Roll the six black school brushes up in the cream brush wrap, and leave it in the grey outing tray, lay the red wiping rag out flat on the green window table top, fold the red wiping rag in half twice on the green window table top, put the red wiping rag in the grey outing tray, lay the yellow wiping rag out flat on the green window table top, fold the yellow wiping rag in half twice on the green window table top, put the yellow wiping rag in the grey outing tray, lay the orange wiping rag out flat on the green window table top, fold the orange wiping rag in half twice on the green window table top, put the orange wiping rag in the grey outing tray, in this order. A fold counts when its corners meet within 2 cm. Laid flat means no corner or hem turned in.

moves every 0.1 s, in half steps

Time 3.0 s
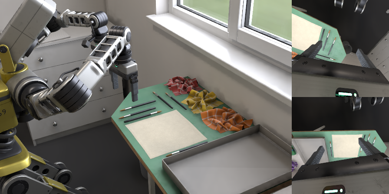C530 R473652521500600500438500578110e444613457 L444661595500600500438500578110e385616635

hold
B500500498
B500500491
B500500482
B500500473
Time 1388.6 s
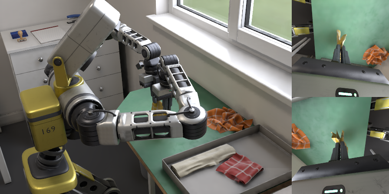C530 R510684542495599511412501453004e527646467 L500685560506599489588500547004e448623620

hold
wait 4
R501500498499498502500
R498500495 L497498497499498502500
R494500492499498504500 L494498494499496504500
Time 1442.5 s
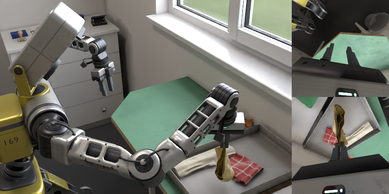C530 R554674474508597524401506511004e494653426 L446688589512599492548501588041e376631627

R501472498498476506500
R500476500497472503500e508472520 Le500502500
R498480499497466503500e505466516
R498482499496464501500e505468516
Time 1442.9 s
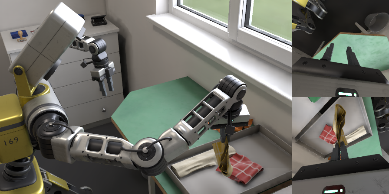C530 R554669474500597522401503490004e496647431 L446688589512599492548501588041e376632627

R498488499496464501500e503474516
R498492499497464501500e505472516
R498496499497464501500e505476516
R498498499497464501500
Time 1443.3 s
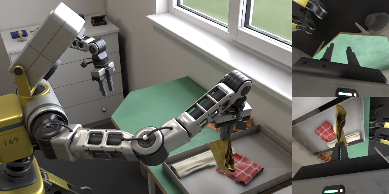C530 R553667474494598519407501464004e497641434 L446688589512599492548501588041e376632627

R498498499496464501500
R499498497496464501500e502480518
R498496499498464499500
R498496499498462499500
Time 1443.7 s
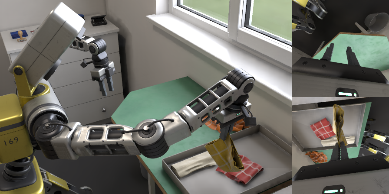C530 R553667473489598515420500440004e497638438 L446688589512599492548501588041e376632627

R499498497498462499500e501484515
R499500497496462499500
R499498497496462499500
R498500499498462499500
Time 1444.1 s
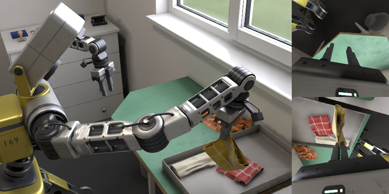C530 R552666473486599509440499420004e497636441 L446688589512599492548501588041e376632627

R498500499498462499500
R499498497498464499500
R500498500497464501500e499486516
R500500500497462501500
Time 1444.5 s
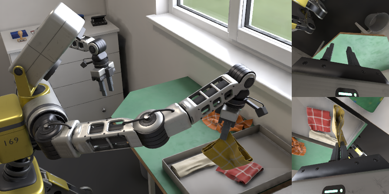C530 R552666473484599503464497407004e498634444 L446688589512599492548501588041e376632627

R501500498498462499500
R501500498498462499500
R503500499497462501500e499488516
R504500499496462501500
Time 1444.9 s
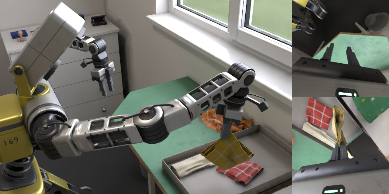C530 R552666472483599497491496400004e498632447 L446688589512599492548501588041e376632627

R506500500496462499500
R507504498496462501500
R507504498496462501500
R509504499496462501500
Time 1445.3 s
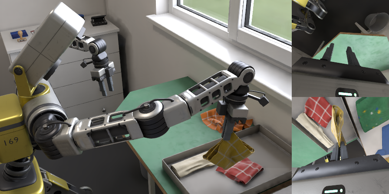C530 R554667472485598490519493402004e498631451 L446688589512599492548501588041e376632627

R511502499496462501500
R511504498496462501500
R511504499494462498500
R511504498494464498500
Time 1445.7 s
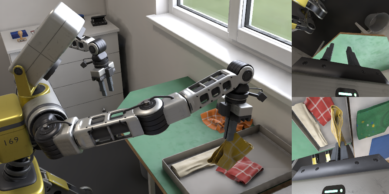C530 R556667472489598483546489412004e498631454 L446688589512599492548501588041e376632627

R513504498496464499500
R513506500496464499500
R511506499496466499500
R511504498496468499500
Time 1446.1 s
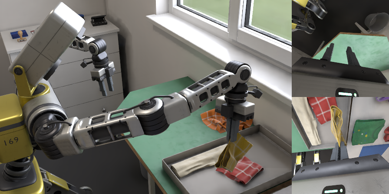C530 R559669472495597478567486427004e498632454 L446688589512599492548501588041e376632627

R511504498496468499500
R511506499497470497500
R509506499497472497500
R510506497497472497500
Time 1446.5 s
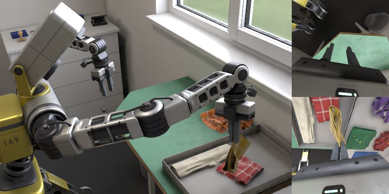C530 R561670471502597475581483444004e498632451 L446688589512599492548501588041e376632627

R510508497497474497500
R510508497497474497500
R511510499499474497500
R511510499499476497500
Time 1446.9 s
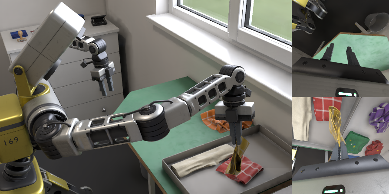C530 R563671471509596474590481461004e498633448 L446688589512599492548501588041e376632627

R509508499499480497500
R504504499498486499500
hold
hold
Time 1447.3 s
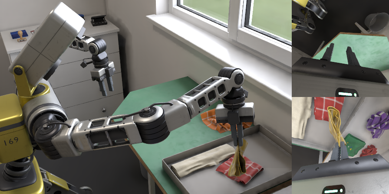C530 R564673471513596474593479471004e498633446 L446688589512599492548501588041e376632627

hold
R500500500
hold
hold
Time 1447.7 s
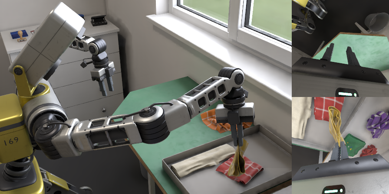C530 R564673471513596474593479471004e498633446 L446688589512599492548501588041e376632627

hold
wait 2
R517500499499496496500
R532502498498490493500
R532504498498488493500
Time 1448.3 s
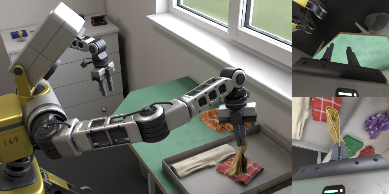C530 R567673471516595474594477474004e498633448 L446688589512599492548501588041e376632627

R525502500500490494500
R519502500501492492500
R513504500500492494500
R504512499501492496500
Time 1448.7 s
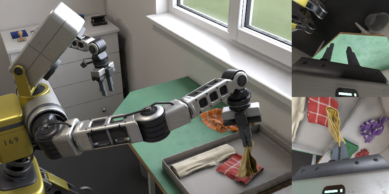C530 R572674471522594475594473480004e498634448 L446688589512599492548501588041e376632627

R496518499503492497500
R492524499503494497500
R487526500503496497500
R483524501501496498500
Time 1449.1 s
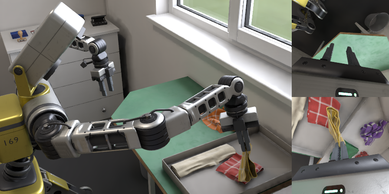C530 R570678471525594478594471484004e498636442 L446688589512599492548501588041e376632627

R477520500499496497500
R473520499499498496500
R471520499499498496500
R471520499499498496500
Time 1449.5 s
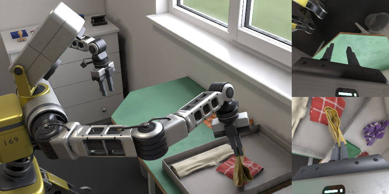C530 R565683470529593478594468486004e496638434 L446688589512599492548501588041e376632627

R470520500499498496500
R471522499499498496500
R471524499499498496500
R471524499499498496500
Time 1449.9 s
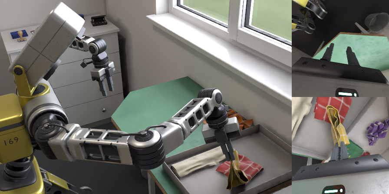C530 R559687470533592478593464487004e494640427 L446688589512599492548501588041e376632627

R470526500499498496500
R470528500500498494500
R473526499498498493500
R484516499
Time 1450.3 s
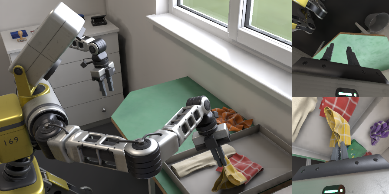C530 R552693470537590478591460489004e492642422 L446688589512599492548501588041e376632627

R494506500
Re498490499
hold
hold
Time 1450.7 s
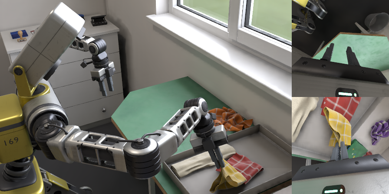C530 R552694470537590478591460489004e492641422 L446688589512599492548501588041e376632627

hold
hold
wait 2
R504486501501498503500
R506472500501498504500
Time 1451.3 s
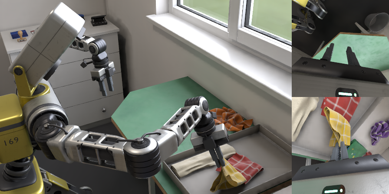C530 R552692470536591479591461490004e492641422 L446688589512599492548501588041e376632627

R508464501500500506500
R511466499500500506500
R513468500500500506500
R515468501501500504500
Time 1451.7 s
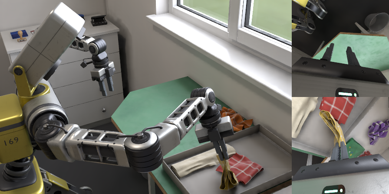C530 R554685470532592479593465489004e493638424 L446688589512599492548501588041e376632627

R516468501501502504500
R519470500501502504500
R523472500
R527472501501500503500
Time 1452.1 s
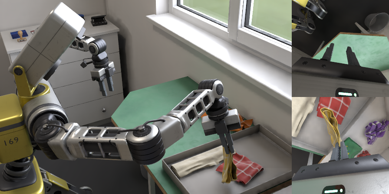C530 R559678470529593479594468488004e494636429 L446688589512599492548501588041e376632627

R530476500501502503500
R530482500
R529488501
R529494501
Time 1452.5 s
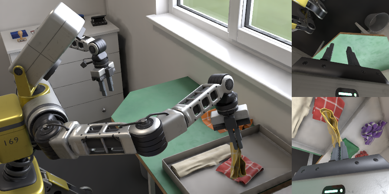C530 R565675470528594479594469487004e496634435 L446688589512599492548501588041e376632627

R530496500
R530498500
R527498501
R523500501
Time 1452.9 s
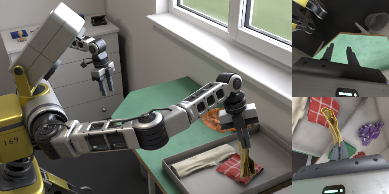C530 R571674470528594479594469487004e497634441 L446688589512599492548501588041e376632627

R517500499
R513502500
R506502500
hold
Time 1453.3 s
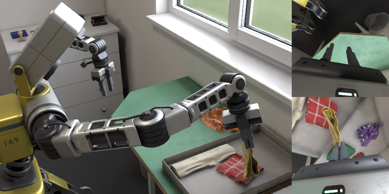C530 R573675470528594479594469487004e498634444 L446688589512599492548501588041e376632627

hold
R500500500
hold
hold
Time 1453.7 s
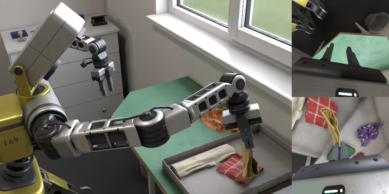C530 R573675470528594479594469487004e498635444 L446688589512599492548501588041e376632627

hold
hold
hold
hold
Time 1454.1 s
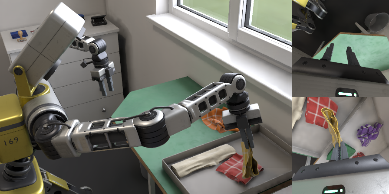C530 R573675470528594479594469487004e498635444 L446688589512599492548501588041e376632627

hold
hold
hold
hold
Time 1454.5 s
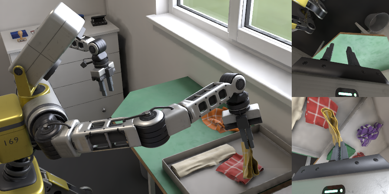C530 R573675470528594479594469487004e498635444 L446688589512599492548501588041e376632627

hold
hold
hold
hold
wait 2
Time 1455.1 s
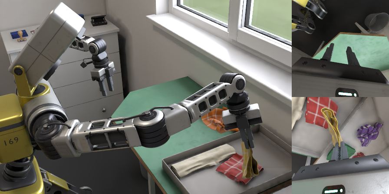C530 R573675470528594479594469487004e498635444 L446688589512599492548501588041e376632627

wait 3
R498508499
R496516501
R492520499
R487518500
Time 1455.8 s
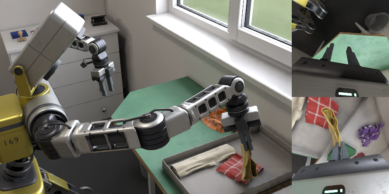C530 R572677470528594479594469487004e498636442 L446688589512599492548501588041e376632627

R484518499
R481518500
R479516499
R477510499499500497500
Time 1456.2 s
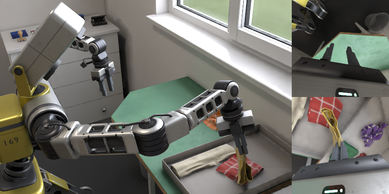C530 R568681470528594479594469487004e497637437 L446688589512599492548501588041e376632627

R477508499
R475506500499500496500
R473508499499500496500
R472510501499498496500
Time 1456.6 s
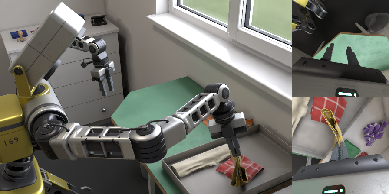C530 R563683470531592478593465488004e495638431 L446688589512599492548501588041e376632627

R472510501499498496500
R473512499499498496500
R473512499499498496500
R473514499500498494500
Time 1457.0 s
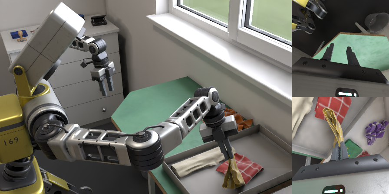C530 R557685470535591478592462489004e493639426 L446688589512599492548501588041e376632627

R471516499500500494500
R470518500498500493500
R472520501498500493500
R473520499500498494500
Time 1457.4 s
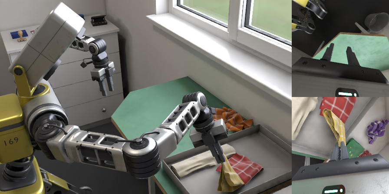C530 R551689470540589478590457490004e491641421 L446688589512599492548501588041e376632627

R473522499500498494500
R475522500498498493500
R485514501
hold
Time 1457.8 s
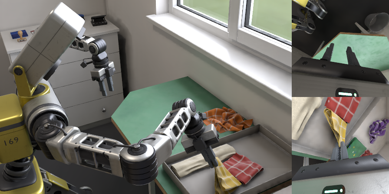C530 R546693470544587478588453491004e490642418 L446688589512599492548501588041e376632627

hold
hold
R500500500
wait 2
R498502499
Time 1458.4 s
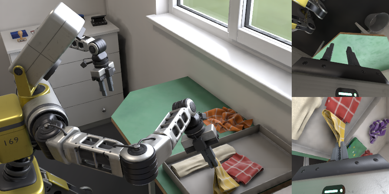C530 R546693470544587478588453491004e490642418 L446688589512599492548501588041e376632627

R490510499499498496500
R481520500499498491500
R477526499499500489500
R477528499499500491500
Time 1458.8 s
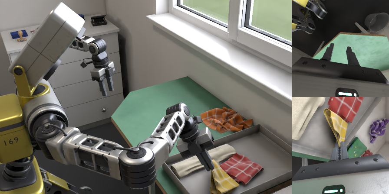C530 R543696470548585478586449492004e489644416 L446688589512599492548501588041e376632627

R479530499501500492500
R480528502501500492500e496504492
R481528500498500493500
R481528500498500495500
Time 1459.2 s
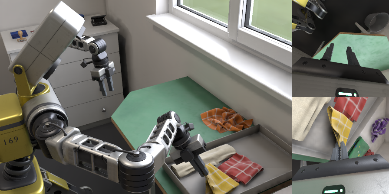C530 R539702470553582477582444492004e488645414 L446688589512599492548501588041e376631627

R484526499499500496500
R487522500500500494500
R487520500500500494500
R489518501499500496500
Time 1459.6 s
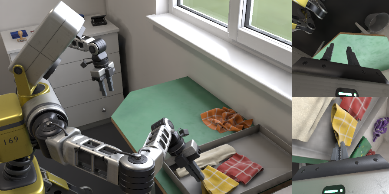C530 R536707470557579477580441492004e488647414 L446688589512599492548501588041e376631627

R492516499499500496500
R494514500499500496500
R496508501
hold
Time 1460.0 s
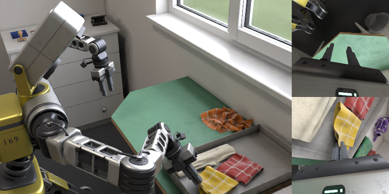C530 R534710470559578477579439492004e488649414 L446688589512599492548501588041e376631627

R500500500
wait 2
R498502499
R496504499500500500512
hold
R500500500500500500514
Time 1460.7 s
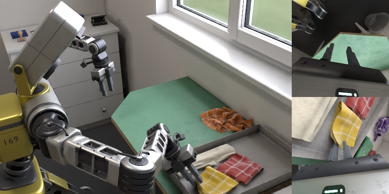C530 R533711469558578477579439492016e488649414 L446688589512599492548501588041e376631627

R499498502
R497498501
R494494500
R492490499
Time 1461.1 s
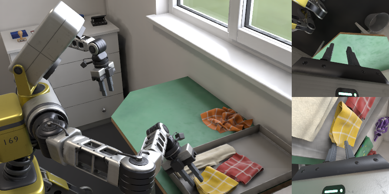C530 R533710470558578477579439492026e488649414 L446688589512599492548501588041e376631627

R487488500
R483486501
R478482501
R478478501
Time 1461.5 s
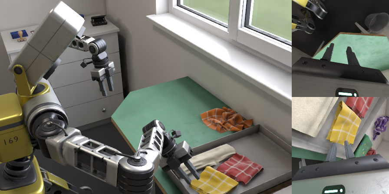C530 R529707470559578477579439492026e487648413 L446688589512599492548501588041e376631627

R477474500
R477472499
R479470499
R481466500
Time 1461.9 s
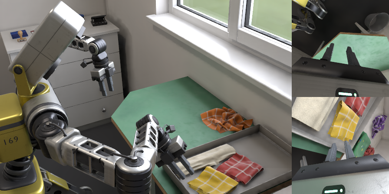C530 R525701470559578477579439492026e486647411 L446688589512599492548501588041e376631627

R485460501
R489458501
R494456500
R498460499e496480499
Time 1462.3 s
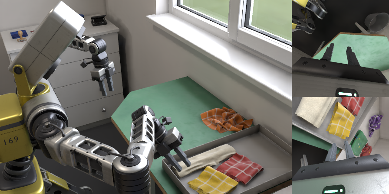C530 R522692470558578477579439492026e485644410 L446688589512599492548501588041e376631627

R500474500
hold
hold
hold
